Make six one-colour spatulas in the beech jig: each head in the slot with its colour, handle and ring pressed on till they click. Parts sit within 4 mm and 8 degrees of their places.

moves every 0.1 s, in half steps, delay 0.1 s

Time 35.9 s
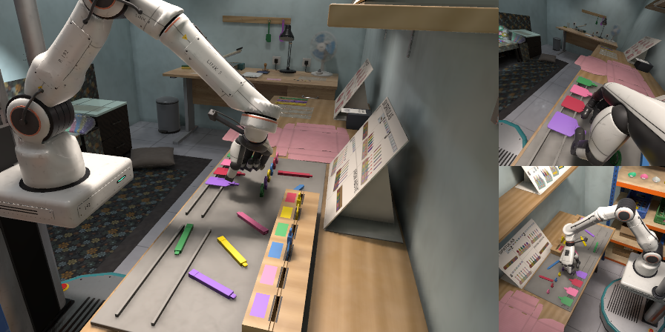C524 R490615485467594508524500597011t525543655i525590657m509562605r486557594l469556584e427493455

R499504499
R500512497
R500524497
R499532496501500501500
R497532497
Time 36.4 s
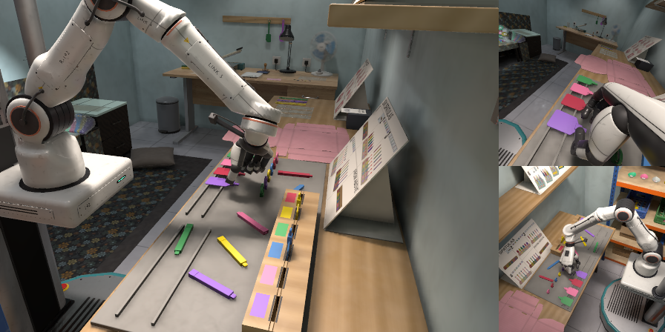C524 R491618485467594508524500597011t525543655i525590657m509562605r486557594l469556584e428495454

R499526499
R497516500
R499508499
R499502499
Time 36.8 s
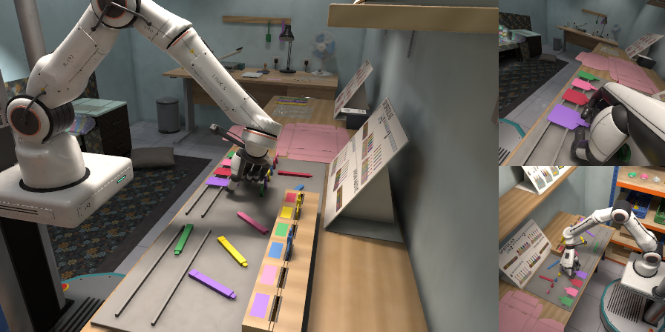C524 R490624485466594509524500597011t525543655i525590657m509562605r486557594l469556584e432498454

hold
hold
Rt500505500i501495500
hold
